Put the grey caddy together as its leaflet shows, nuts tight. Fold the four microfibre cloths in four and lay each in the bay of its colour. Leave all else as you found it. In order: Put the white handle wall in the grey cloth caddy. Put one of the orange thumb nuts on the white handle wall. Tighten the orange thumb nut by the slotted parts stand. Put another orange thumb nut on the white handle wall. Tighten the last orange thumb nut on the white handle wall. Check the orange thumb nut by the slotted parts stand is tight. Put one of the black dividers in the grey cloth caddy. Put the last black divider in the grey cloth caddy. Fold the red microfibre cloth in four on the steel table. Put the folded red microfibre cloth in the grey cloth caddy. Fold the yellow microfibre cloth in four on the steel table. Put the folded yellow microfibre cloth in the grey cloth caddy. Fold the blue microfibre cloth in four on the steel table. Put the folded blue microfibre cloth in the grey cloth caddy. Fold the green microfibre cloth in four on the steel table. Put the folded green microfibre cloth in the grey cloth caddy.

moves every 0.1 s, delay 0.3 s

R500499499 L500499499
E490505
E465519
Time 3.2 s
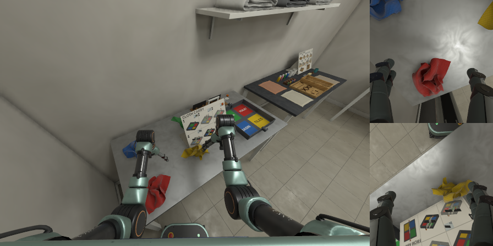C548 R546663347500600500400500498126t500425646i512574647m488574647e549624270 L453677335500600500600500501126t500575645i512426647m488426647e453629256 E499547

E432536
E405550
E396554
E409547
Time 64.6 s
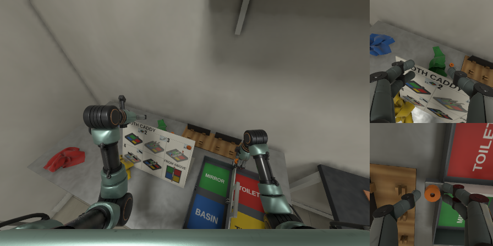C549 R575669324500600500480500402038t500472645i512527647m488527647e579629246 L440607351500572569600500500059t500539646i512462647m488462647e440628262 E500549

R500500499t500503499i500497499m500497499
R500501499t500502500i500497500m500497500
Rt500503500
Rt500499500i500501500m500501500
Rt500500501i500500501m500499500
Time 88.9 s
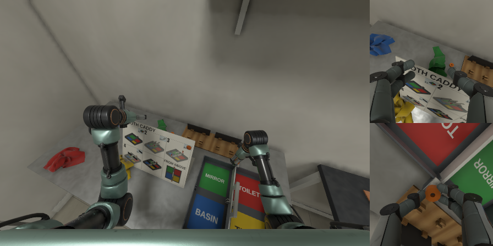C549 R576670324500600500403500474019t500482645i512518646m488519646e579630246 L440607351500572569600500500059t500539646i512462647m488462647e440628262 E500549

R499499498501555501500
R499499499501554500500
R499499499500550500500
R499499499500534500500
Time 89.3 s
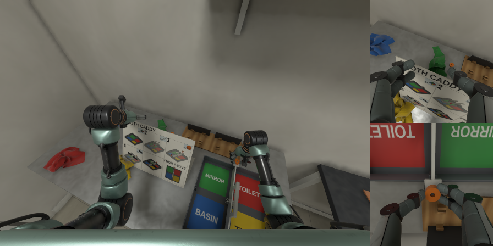C549 R575670323500600500408500540019t500482645i512518646m488519646e579630246 L440607351500572569600500500059t500539646i512462647m488462647e440628262 E500549

hold
Ri500493498
Rt500511496i500492497m500493498
R499499499500503500500t500513495i500490497m500491498
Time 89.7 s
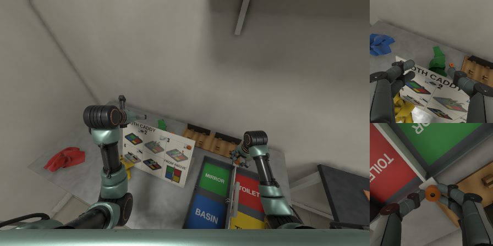C549 R575670323500600500445500583019t500482645i512518646m488519646e579630245 L440607351500572569600500500059t500539646i512462647m488462647e440628262 E500549

R499499499500516500500
R499499499500529501500m500492497
R499499499501537501500
R499499499501539500500
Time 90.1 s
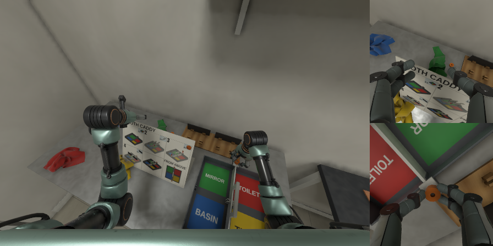C549 R575670323501600500452500588018t500483645i512517646m488519646e578630245 L440607351500572569600500500059t500539646i512462647m488462647e440628262 E500549

R499499500500539500500
R499499500500536500500
R499499500500523500500
hold
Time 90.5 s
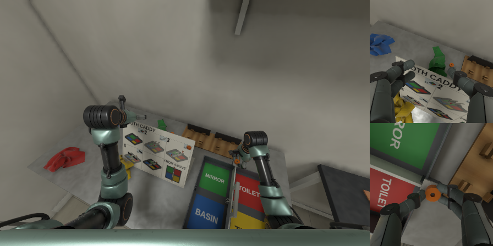C549 R575670323500600500503500600018t500483645i512517647m488519646e578630245 L440607351500572569600500500059t500539646i512462647m488462647e440628262 E500549

hold
R501499499501501500500
hold
hold
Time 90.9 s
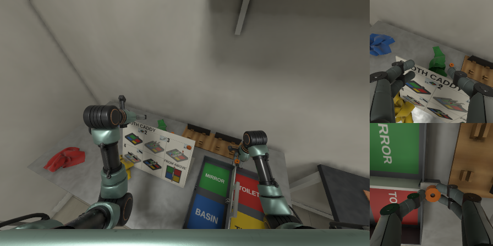C549 R575670323500600500523500597018t500483645i512517646m488519646e578630246 L440607351500572569600500500059t500539646i512462647m488462647e440628262 E500549

Rt500515494i500490496m500490497
Rt500520491i500486494m500486495
Ri500485494m500485495
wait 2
R500499500500507500500
R500499500500514500500
R500499500500517500500
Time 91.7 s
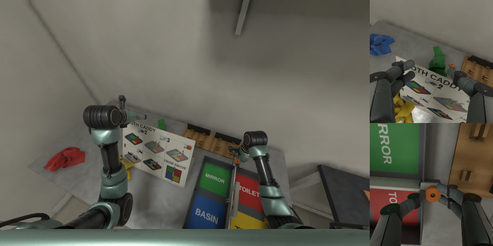C549 R575670323500600501523499597017t500483645i512516646m488518646e579630245 L440607351500572569600500500059t500539646i512462647m488462647e440628262 E500549

R500499500500517500500
R500499500500517500500
R500499499500517500500
R501499499501511500500
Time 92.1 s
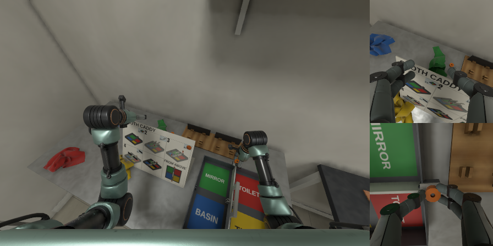C549 R575670323500600500539500592017t500483645i512516646m488518646e578630246 L440607351500572569600500500059t500539646i512462647m488462647e440628262 E500549

hold
R501499499
hold
R501499499500503500500t500524488i500483492m500482493
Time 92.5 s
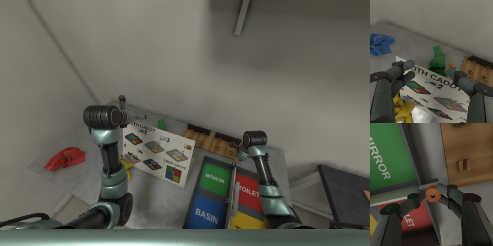C549 R575670323500600501554500584017t500483645i512516646m488519646e578630245 L440607351500572569600500500059t500539646i512462647m488462647e440628262 E500549

R501499499500508500500t500526487i500481492m500480492
R501499500500514500500t500527486i500481491
R501499500500517500500
R501499499500518500500
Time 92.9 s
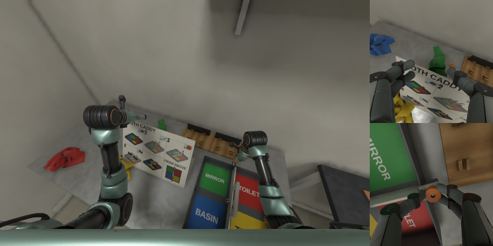C549 R575670323500600501556500583017t500483645i512516646m488519646e578630245 L440607351500572569600500500059t500539646i512462647m488462647e440628262 E500549

R501499499500518500500
R501499499500517499500
R501499499500512499500
Ri500482492m500478491
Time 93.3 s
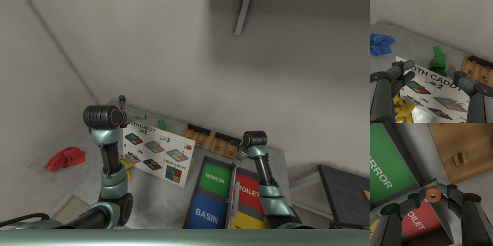C549 R574670323500600501574500567017t500483645i512516646m488519646e578630245 L440607351500572569600500500059t500539646i512462647m488462647e440628262 E500549

hold
hold
R501499498500507500500
R501499498500513500500i500484493m500477490
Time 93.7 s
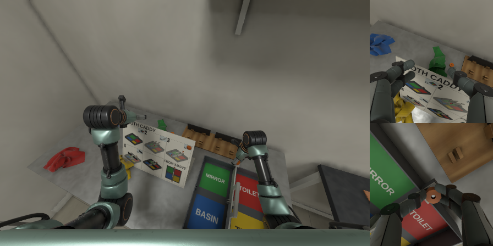C549 R574670323500600501580499560016t500484645i512514645m488520646e578630245 L440607351500572569600500500059t500539646i512462647m488462647e440628261 E500549

R501499498500516500500
R501498497500517500500
R501498497500518501500
R500499497500516501500t500523487i500488494m500474489
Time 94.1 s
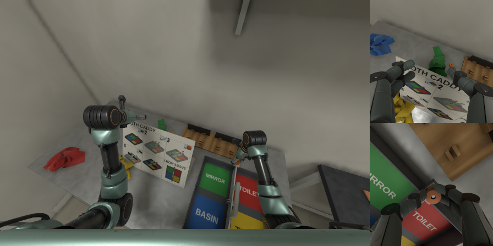C549 R574670324500600501586499550015t500485644i512513645m488521646e577630245 L440607351500572569600500500059t500539646i512462647m488462647e440628261 E500549

R500499497500510500500t500523488i500490495m500473489
hold
Ri500492497m500471489
hold
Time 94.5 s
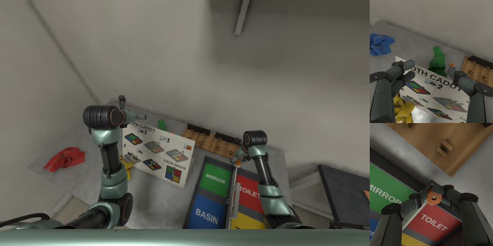C549 R574670324500600501595500530012t500486644i512509644m488522646e578630245 L440607351500572569600500500059t500539646i512462647m488462647e440628261 E500549

R500499497500503500500
R500499497500508500500
R500499497499514501500
R500499497499517501500
R499499497499517501500t500523488i500495498m500468487
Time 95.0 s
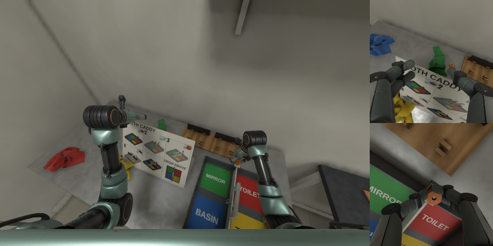C549 R575670324501600501596499528012t500486644i512508644m488523646e578630245 L440607351500572569600500500059t500539646i512462647m488462647e440628261 E500549

R499500496500518500500t500520490i500493496m500469487
R499500496500517500500
R498500496499511501500i500494497m500467486
hold
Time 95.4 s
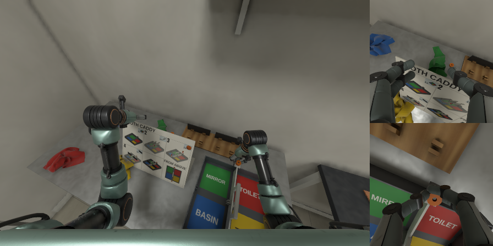C549 R575669324500600501600500506006t500489643i512502641m488524647e578630246 L440607351500572569600500500059t500539646i512462647m488462647e440628261 E500549

Ri500497499
hold
Rt500513493i500498499m500475490
Rt500505498i500499500m500491498
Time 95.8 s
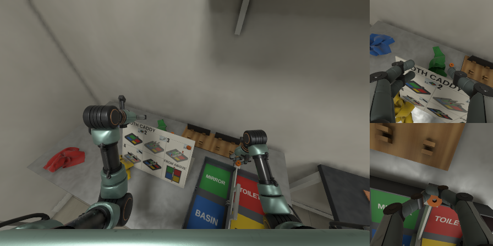C549 R575669324500600501600500494004t500490643i512498640m488524647e578630246 L440607351500572569600500500059t500539646i512462647m488462647e439628261 E500549

Rt500499500i500501500m500501500
R498500496t500498500i500502500m500502500
Rt500497500i500504500m500502500
R499500497500500500500t500496500i500505500m500502500
Rt500483501i500521504m500510499
Rt500484502i500523506m500510499
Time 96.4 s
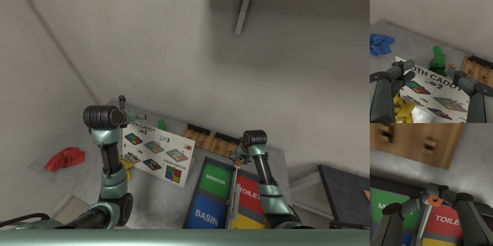C549 R575670324500600500600500494009t500488643i512500640m488528648e578630246 L440607351500572569600500500059t500539646i512462647m488462647e440628262 E500549

Ri500526506m500506499
Ri500519504m500499500
Ri500508502m500494500
Ri500502500m500493500
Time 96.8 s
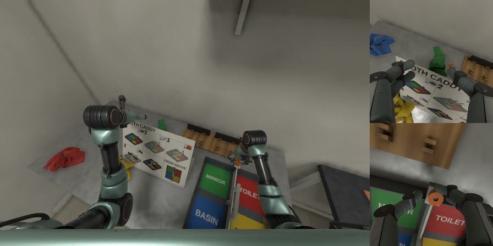C549 R575670324500600500600500494040t500472645i512522645m488536647e578630246 L440607351500572569600500500059t500539646i512462647m488462647e440628262 E500549

Ri500499500
hold
hold
R500499498500495500500t500502500i500496500m500496500
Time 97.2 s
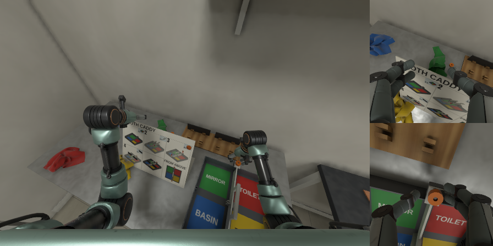C549 R575670324500600500600500494042t500471645i512530646m488530647e578630246 L440607351500572569600500500059t500539646i512462647m488462647e440628262 E500549

R501499497500490500500t500507499i500495499m500495499
R501499496500486500500t500502500i500497500m500497500
R501499495500484500500t500509498i500494499m500493499
R501499495500482500500t500498500i500500501m500499500
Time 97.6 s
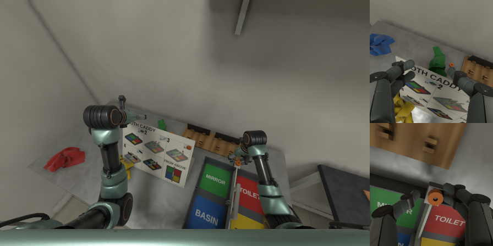C549 R575670323500600500600500500037t500473645i512527646m488527647e578630246 L440607351500572569600500500059t500539646i512462647m488462647e440628262 E500549

R501499495500482500500m500501500
R501499496500485500500t500495501
R501499497500489500500t500498501
R500499498500494500500i500501500
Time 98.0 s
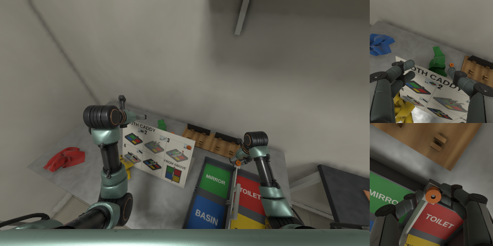C549 R575670322500600500597500525032t500475645i512525647m488525646e579630244 L440607351500572569600500500059t500539646i512462647m488462647e440628262 E500549

R500499499
hold
R500499499500500500500
Rt500504500i500495500m500496500
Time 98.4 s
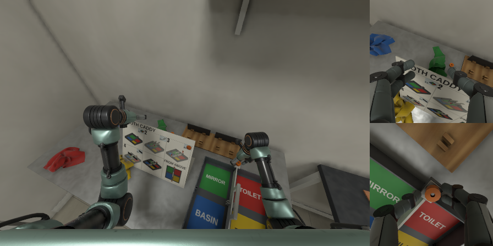C549 R576670321500600500594500534036t500473646i512526647m488526646e580630244 L440607351500572569600500500059t500539646i512462647m488462647e440628262 E500549

Rt500505500i500494500
Rt500505500m500495500
Rt500505500i500494500m500495500
Rt500505500i500494500m500496500
Rt500500499i500494500m500499500
Rt500503498i500497498m500498499
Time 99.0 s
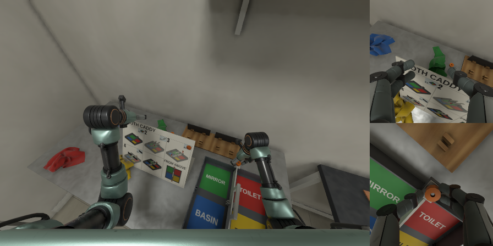C549 R576670321500600500594500534027t500478646i512521647m488522646e580630244 L440607351500572569600500500059t500539646i512462647m488462647e440628262 E500549

Rt500506498i500495498m500495499
Rt500507498i500495497m500495498
Rt500507499i500494498m500495499
Rt500507498i500493498m500494498
Rt500508497i500492497m500493498
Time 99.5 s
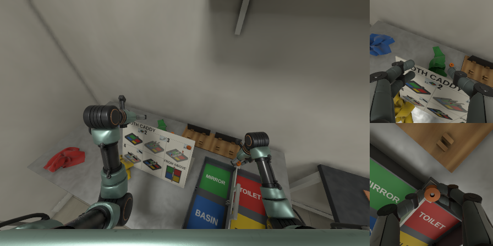C549 R576670321500600500594500534020t500481645i512518647m488520646e580630244 L440607351500572569600500500059t500539646i512462647m488462647e440628262 E500549

Rt500509497i500491497m500492498
Ri500490497
Rt500510496m500491497
Rt500511496i500489496m500490497
R499499499500505500500
R499499499500510500500
R500499499500513500500t500512496i500488496m500489497
R500499499500513500500t500514495i500487496m500488496
R500499499500513500500t500515494i500487496m500487496
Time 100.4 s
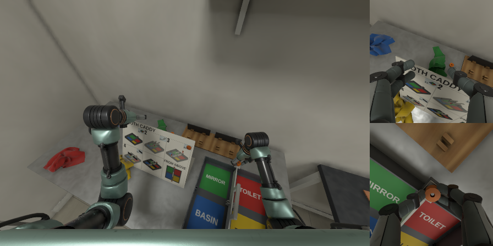C549 R575670321500600500595500530019t500482645i512518647m488519646e580630244 L440607351500572569600500500059t500539646i512462647m488462647e440628262 E500549

R499499499500513500500t500516493i500487495
R500499499500509500500i500487495m500487495
Rt500517493i500487495m500486495
hold
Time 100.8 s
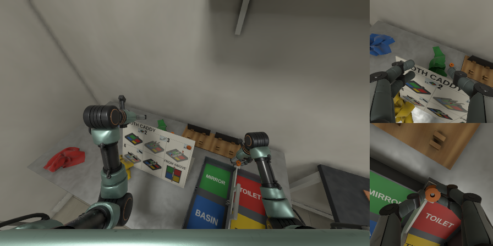C549 R576670321500600500599500513017t500483645i512516646m488518646e580630244 L440607351500572569600500500059t500539646i512462647m488462647e440628262 E500549

hold
Rt500509497i500493498m500493498
Rt500499500i500499500m500499500
Rt500498500i500502500m500501500
Rt500497500i500503500m500503500
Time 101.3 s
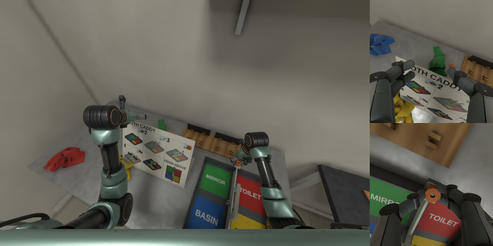C549 R576670321500600500600500508020t500481645i512516646m488520647e580630244 L440607351500572569600500500059t500539646i512462647m488462647e440628262 E500549

Rt500497500i500504500m500504500
Rt500492500i500510500m500508500
Ri500512500
Rt500494500i500512500
Ri500506500
Ri500501500
